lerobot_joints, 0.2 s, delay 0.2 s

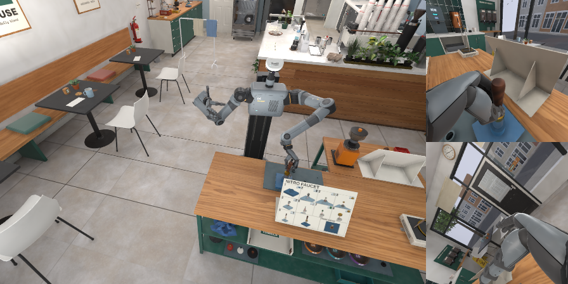R joints 4 31 57 119 -86 81 -118, 418 -365 515, 42 91 1, 90 -42 -10, 96, tips 17 -13 122, 29 106 123, 6 107 125, -18 107 121. L joints 98 57 -109 110 -136 71 -15, 595 150 174, 52 -27 -81, -47 -88 -1, 12, tips 17 -31 123, 25 -60 124, 6 -60 124, -14 -43 57. Torso joints 680. Base. Camera 1649 -282 1315, -74 -8 -67, -11 99 0
{"right_j1.pos": 4.2, "right_j2.pos": 30.9, "right_j3.pos": 56.8, "right_j4.pos": 118.8, "right_j5.pos": -86.0, "right_j6.pos": 80.8, "right_j7.pos": -117.8, "right_grip.pos": 100, "right_thumb_x.pos": 16.8, "right_thumb_y.pos": -12.7, "right_thumb_z.pos": 121.9, "right_index_x.pos": 29.1, "right_index_y.pos": 106.0, "right_index_z.pos": 123.5, "right_middle_x.pos": 5.6, "right_middle_y.pos": 107.0, "right_middle_z.pos": 124.6, "right_ring_x.pos": -18.0, "right_ring_y.pos": 106.8, "right_ring_z.pos": 121.1, "left_j1.pos": 97.6, "left_j2.pos": 56.8, "left_j3.pos": -108.8, "left_j4.pos": 109.6, "left_j5.pos": -136.2, "left_j6.pos": 71.0, "left_j7.pos": -15.2, "left_grip.pos": 13, "left_thumb_x.pos": 17.3, "left_thumb_y.pos": -31.4, "left_thumb_z.pos": 122.7, "left_index_x.pos": 24.7, "left_index_y.pos": -59.9, "left_index_z.pos": 124.5, "left_middle_x.pos": 5.6, "left_middle_y.pos": -60.0, "left_middle_z.pos": 124.0, "left_ring_x.pos": -13.6, "left_ring_y.pos": -43.1, "left_ring_z.pos": 56.6, "t1.pos": 679.9, "forward.pos": 0.0, "left.pos": 0.0, "turn_left.pos": 0.0}

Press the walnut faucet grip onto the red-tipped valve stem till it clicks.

{"right_j1.pos": 4.4, "right_j2.pos": 31.0, "right_j3.pos": 56.4, "right_j4.pos": 118.6, "right_j5.pos": -86.3, "right_j6.pos": 80.6, "right_j7.pos": -117.9, "right_grip.pos": 100, "right_thumb_x.pos": 16.8, "right_thumb_y.pos": -12.7, "right_thumb_z.pos": 121.9, "right_index_x.pos": 29.1, "right_index_y.pos": 105.9, "right_index_z.pos": 123.5, "right_middle_x.pos": 5.6, "right_middle_y.pos": 107.0, "right_middle_z.pos": 124.6, "right_ring_x.pos": -18.0, "right_ring_y.pos": 106.8, "right_ring_z.pos": 121.1, "left_j1.pos": 96.0, "left_j2.pos": 55.5, "left_j3.pos": -109.1, "left_j4.pos": 108.1, "left_j5.pos": -137.4, "left_j6.pos": 70.3, "left_j7.pos": -14.4, "left_grip.pos": 0, "left_thumb_x.pos": 22.3, "left_thumb_y.pos": -62.3, "left_thumb_z.pos": 108.7, "left_index_x.pos": 23.7, "left_index_y.pos": -42.0, "left_index_z.pos": 116.5, "left_middle_x.pos": 5.6, "left_middle_y.pos": -44.5, "left_middle_z.pos": 116.1, "left_ring_x.pos": -13.5, "left_ring_y.pos": -42.8, "left_ring_z.pos": 56.6, "t1.pos": 679.6, "forward.pos": 0.0, "left.pos": 0.0, "turn_left.pos": 0.0}
